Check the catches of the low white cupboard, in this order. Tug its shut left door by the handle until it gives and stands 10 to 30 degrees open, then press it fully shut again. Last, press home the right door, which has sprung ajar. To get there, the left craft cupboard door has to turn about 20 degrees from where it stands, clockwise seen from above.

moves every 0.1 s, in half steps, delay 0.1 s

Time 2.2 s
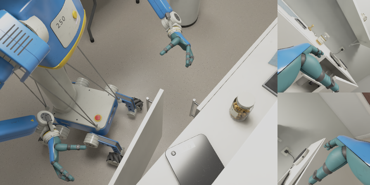C563 R430762314595505468468503405096t515488623i521606624m504606625e343707323 L525758424454495411411499546096t515512623i521395624m504394625e477724531

L502502491513490497500t500487501i500513501m500512500
L505506488518486497500t500488500i500511500m500512500
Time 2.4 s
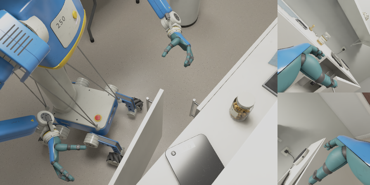C563 R430762314595505468468503405096t515488623i521606624m504606625e343707323 L526759423457499410410498543082t515502624i521405626m504404625e477724531

L508510484523484498500t500488500i500511500m500512500
L511512481527480496500t500488500i500510500m500512500
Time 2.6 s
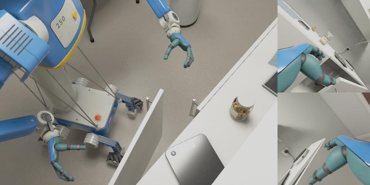C563 R430762314595505468468503405096t515488623i521606624m504606625e343707323 L527760421461506408408496538069t515495625i521412626m504411625e476724532

L511512478528478495500t500489500i500511500m500512500
L509512479529478496500t500490500i500512500m500512500
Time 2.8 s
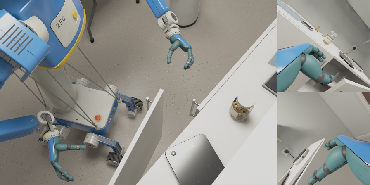C563 R430762314595505468468503405096t515488623i521606624m504606625e343707323 L529762419469515406405494531055t515489625i521418626m504418625e476723532

L509514479528480497500t500491500i500505500m500505500
L511514478527480496500t500498500i500505500m500504500
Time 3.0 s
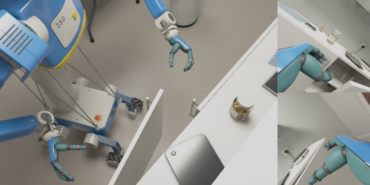C563 R430762314595505468468503405096t515488623i521606624m504606625e343707323 L530764417476526406403492522042t515482625i521425626m504426625e476724532

L511514478528478495500t500497500
L510514475529478496500t500499499i500504499
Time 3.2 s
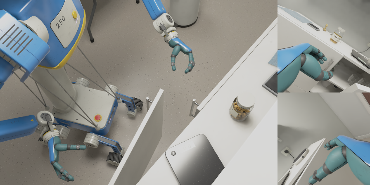C563 R430762315595505468468503405096t515488623i521606624m504606625e343707323 L532767414483535408401491515038t515480625i521427626m504427625e476724531

L510516475529478496500t500493499i500506499m500503499
L513516472529478496500t500499500i500499500m500501500
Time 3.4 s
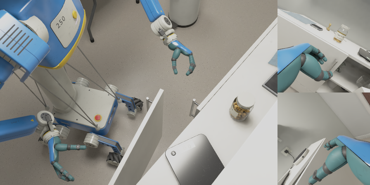C563 R430762315595505468468503405096t515488623i521606624m504606625e343707323 L534769411493547412400492504034t515478624i521430625m504428625e477727527

L514518470528478495500i500498500e517520452
L514522467528478495500m500499500
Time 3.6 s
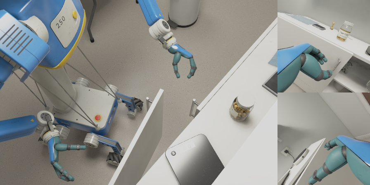C563 R430762314595505468468503405096t515488623i521606624m504606625e343707323 L535772408500556417400493495033t515477624i521429625m504429625e479729522

L516528462529478496500i500499500
L519532456528480497500
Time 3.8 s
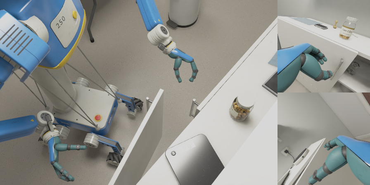C563 R430762314595505468468503405096t515488623i521606624m504606625e343707323 L538775404508564424401496487034t515478624i521428625m504428625e481732515

L520538451523484498500
L517542452515488497500
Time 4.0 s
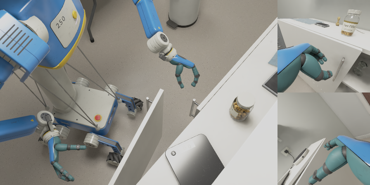C563 R430762314595505468468503405096t515488623i521606624m504606625e343707323 L540778400512569429402498482035t515478624i521428625m504428625e482733511

L511534465510492498500
L506520477e504504464
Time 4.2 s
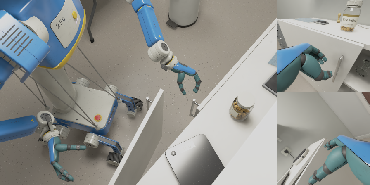C563 R430762314595505468468503405096t515488623i521606624m504606625e343707323 L542784395515573433403500477035t515478624i521428625m504428625e482737499

L502508491
L500502500
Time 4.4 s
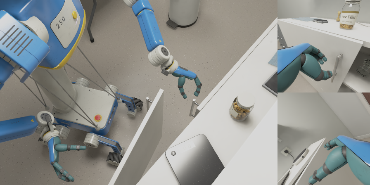C563 R430762314595505468468503405096t515488623i521606624m504606625e343707323 L542785393516573434403500477035t515478624i521428625m504428625e483737497

hold
hold
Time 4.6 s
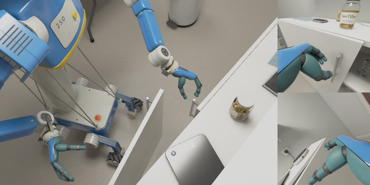C563 R430762314595505468468503405096t515488623i521606624m504606625e343707323 L542786393516573434403500477035t515478624i521428625m504428625e483737497

L499496502
hold
L500494503
L499494504
hold
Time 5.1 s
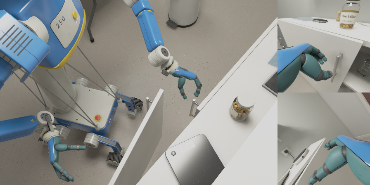C563 R430762314595505468468503405096t515488623i521606624m504606625e343707323 L542786393516573434403500477035t515478624i521428625m504428625e483737497

L499496502
hold
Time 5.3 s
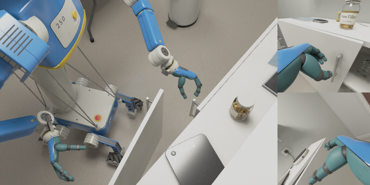C563 R430762314595505468468503405096t515488623i521606624m504606625e343707323 L542785393516573434403500477035t515478624i521428625m504428625e483737497

hold
L498502496t500495500i500505500m500504500
L499508489
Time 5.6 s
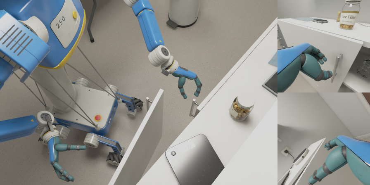C563 R430762314595505468468503405096t515488623i521606624m504606625e343707323 L542785393516573434403500477033t515477624i521429625m504429625e483737497

L501516477t500495500i500505500m500504500
L503520471500502500500t500496500i500505500m500504500
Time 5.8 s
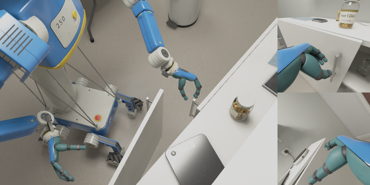C563 R430762314595505468468503405096t515488623i521606624m504606625e343707323 L542787391516573434403500477026t515474624i521433625m504432625e482737494

L504522467t500496500i500505500m500504500
L504520470t500496500i500505500m500504500
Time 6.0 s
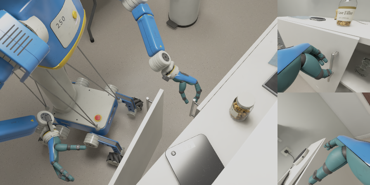C563 R430762314595505468468503405096t515488623i521606624m504606625e343707323 L543789388515573434403500478023t515472624i521435625m504434625e482738492

L503514474t500496500i500505500m500504500
L503508481t500496500i500503500m500504500
